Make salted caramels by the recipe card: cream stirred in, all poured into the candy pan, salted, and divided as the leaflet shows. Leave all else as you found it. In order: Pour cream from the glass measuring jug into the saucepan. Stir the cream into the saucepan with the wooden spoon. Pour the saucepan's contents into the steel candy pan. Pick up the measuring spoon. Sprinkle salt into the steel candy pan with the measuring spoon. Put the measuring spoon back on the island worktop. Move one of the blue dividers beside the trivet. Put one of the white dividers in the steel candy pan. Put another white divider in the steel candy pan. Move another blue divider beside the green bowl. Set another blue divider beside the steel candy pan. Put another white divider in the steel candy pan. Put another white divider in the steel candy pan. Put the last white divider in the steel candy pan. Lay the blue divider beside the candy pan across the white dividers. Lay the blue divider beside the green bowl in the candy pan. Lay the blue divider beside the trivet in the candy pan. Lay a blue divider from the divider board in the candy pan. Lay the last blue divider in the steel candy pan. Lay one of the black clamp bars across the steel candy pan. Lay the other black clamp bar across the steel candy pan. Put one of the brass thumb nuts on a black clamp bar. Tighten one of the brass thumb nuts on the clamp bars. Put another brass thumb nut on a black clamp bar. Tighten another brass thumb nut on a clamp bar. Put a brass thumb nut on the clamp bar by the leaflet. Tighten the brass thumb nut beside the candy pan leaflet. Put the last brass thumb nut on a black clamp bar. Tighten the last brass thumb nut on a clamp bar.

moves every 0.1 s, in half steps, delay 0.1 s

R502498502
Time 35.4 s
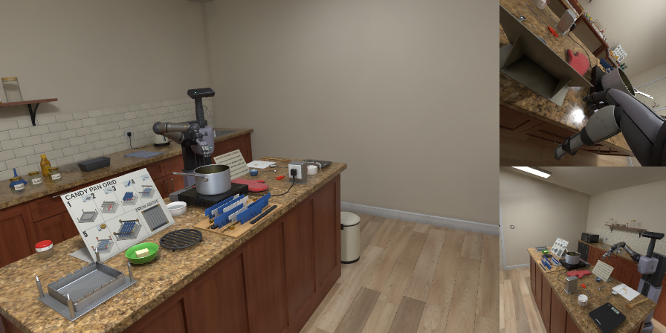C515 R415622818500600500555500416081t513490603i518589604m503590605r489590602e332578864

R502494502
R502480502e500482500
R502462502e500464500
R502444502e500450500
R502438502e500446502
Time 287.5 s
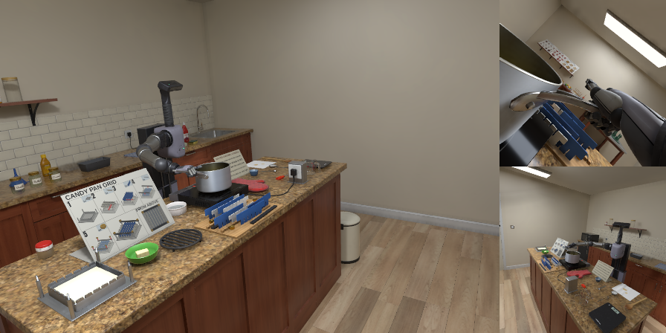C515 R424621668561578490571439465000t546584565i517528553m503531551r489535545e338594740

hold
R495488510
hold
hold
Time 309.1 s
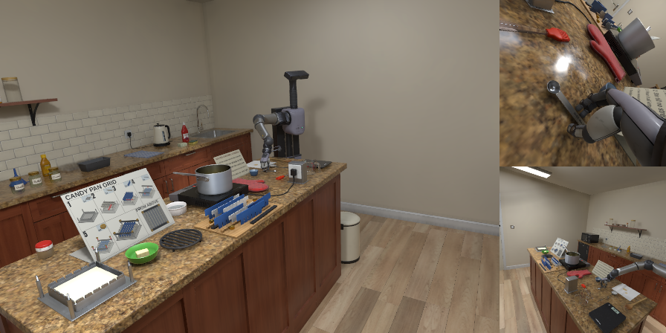C515 R518660829505600507449509414023t513522604i520559606m505557605r492534556e512583913

hold
hold
R503504506504500500500t500505500i500494500m500496500
R501502506i500496500
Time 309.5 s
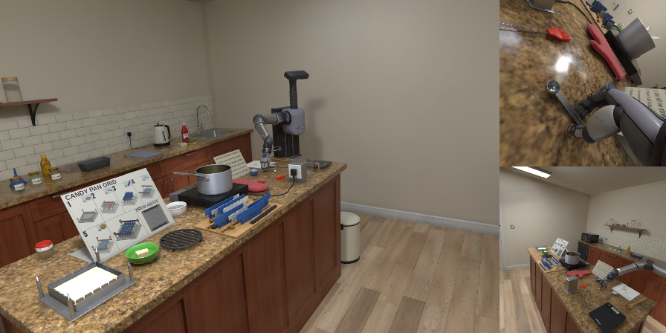C515 R518660829505600507450509414022t513522604i520556605m505556605r492534556e512583913

Ri500495500m500496500
R502502504t500504500i500495500m500496500
R502500504t500504500i500495500m500496500
Rt500504500i499494500m500496500
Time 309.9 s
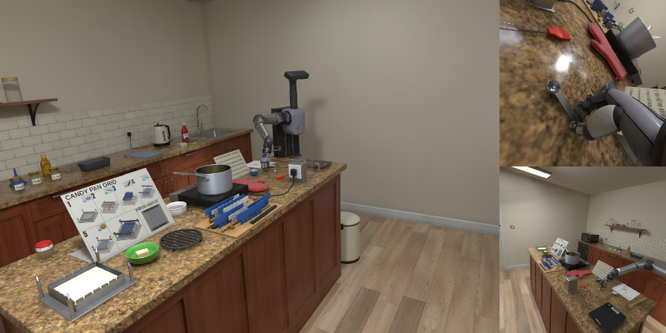C515 R518660829505600509449510414012t513527604i520552606m505552605r492534556e513583913

Ri499498500m500496500
R502500502t500499500m500496500
Rm500495500
Rt500507498i499494498m500499499r500500499
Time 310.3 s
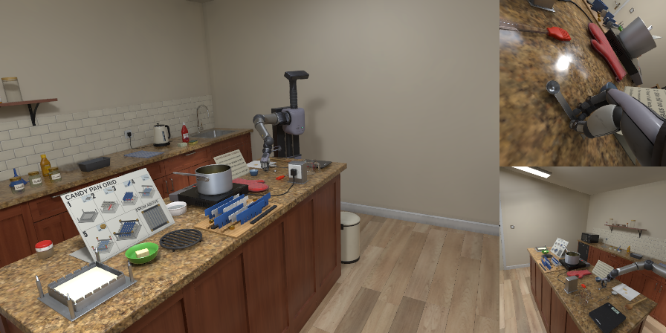C515 R519660829505599509449510414007t513529605i520550606m505547605r492534556e513583913

Rt501511497r500500498
Rm500500499r500500497
R502498502i500495499m500498499
Rt501508497i499494498r500500498
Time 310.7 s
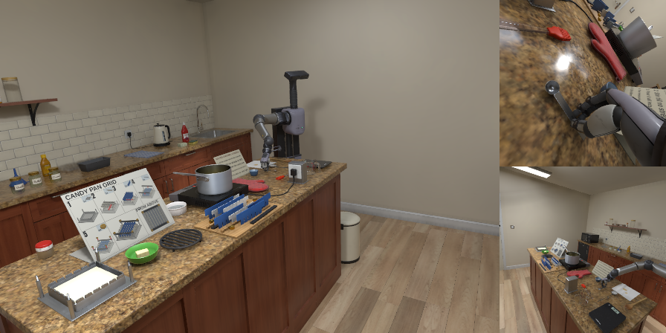C515 R519660829505599509449511414003t513532604i520547605m505546605r492534554e513583913

R502500502t501509497i499493498m500497499r500500498
Rt501510496m500496498r500500498
Rt501512496i499493497r500500498
hold
